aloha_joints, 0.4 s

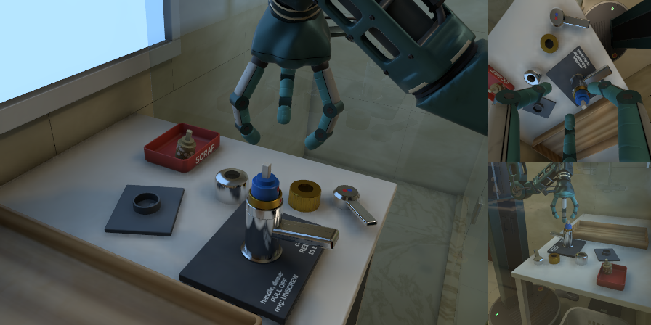R joints -28 -1 128 -40 -108 -126, 358 76 183, 0 1 -100, -71 70 0, 66, tips 0 -41 152, 36 21 152, -36 21 152. Torso joints 813. Base. Camera -2 442 434, 66 -55 -51, -63 -78 4
[-0.497, -0.020, 2.232, -0.699, -1.882, -2.195, 0.45, 0.000, -0.041, 0.152, 0.036, 0.021, 0.152, -0.036, 0.021, 0.152, 0.813, 0.000, 0.000, 0.000]

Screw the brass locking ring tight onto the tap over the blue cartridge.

[-0.200, -0.056, 2.056, -0.607, -1.615, -2.205, 0.45, 0.000, -0.041, 0.152, 0.036, 0.021, 0.152, -0.035, 0.020, 0.152, 0.813, 0.000, 0.000, 0.000]
